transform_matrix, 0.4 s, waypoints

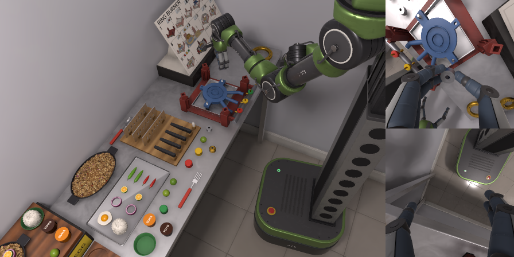R 215 -282 867, 1 0 -100, -35 94 -1, 126, tips 0 -74 145, 12 73 147, -12 73 146. L 506 -169 1016, -9 12 -99, 57 -81 -15, 17, tips 0 16 144, 12 -16 146, -12 -19 147. Base. Camera 212 880 2011, 25 -54 -80, -95 -30 -9
right matrix: -0.938 -0.347 0.014 0.215 -0.347 0.938 -0.001 -0.282 -0.013 -0.006 -1.000 0.867; gripper: 0.126; thumb: 0.000 -0.074 0.145; index: 0.012 0.073 0.147; middle: -0.012 0.073 0.146
left matrix: 0.815 0.572 -0.093 0.506 0.580 -0.805 0.123 -0.169 -0.005 -0.154 -0.988 1.016; gripper: 0.017; thumb: 0.000 0.016 0.144; index: 0.012 -0.016 0.146; middle: -0.012 -0.019 0.147
base: 0.000 0.000 0.000

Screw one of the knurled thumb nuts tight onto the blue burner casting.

right matrix: -0.938 -0.347 0.015 0.215 -0.347 0.938 -0.001 -0.282 -0.014 -0.006 -1.000 0.867; index: 0.012 0.074 0.147; middle: -0.012 0.074 0.146
left matrix: 0.814 0.573 -0.090 0.504 0.580 -0.806 0.119 -0.169 -0.004 -0.149 -0.989 0.954; gripper: 0.002; thumb: 0.000 -0.005 0.135; index: 0.012 -0.001 0.140; middle: -0.012 0.003 0.138
